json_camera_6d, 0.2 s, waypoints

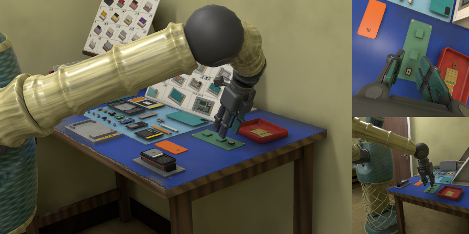R 148 29 1714, -22 74 64, 80 -24 55, 36. Base. Camera 645, -6 -95 -32
{"arm": {"position": [0.148, 0.029, 1.714], "rotation": [-0.555, -0.632, 0.541, 0.802, -0.235, 0.548], "gripper": 0.036}, "base": [0.000, 0.000, 0.000]}

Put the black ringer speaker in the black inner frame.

{"arm": {"position": [0.152, 0.036, 1.720], "rotation": [-0.557, -0.626, 0.545, 0.802, -0.236, 0.548], "gripper": 0.019}, "base": [0.000, 0.000, 0.000]}
